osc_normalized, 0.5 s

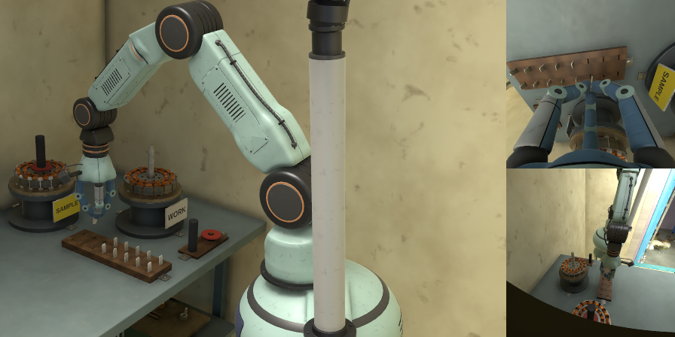R 450 -237 107, 0 0 -100, 45 -90 0, 1, tips 0 -6 146, 6 5 145, -10 6 147. Base. Camera 6 1157 806, 5 -93 -37, -99 -8 7

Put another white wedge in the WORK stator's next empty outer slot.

[-0.061, -0.625, 0.401, 0.005, 0.001, -0.422, 1.00, 0.000, 0.000, 0.000, 0.000, 0.000, 0.000, 0.000, 0.000, 0.000, 0.000, 0.000, 0.000]
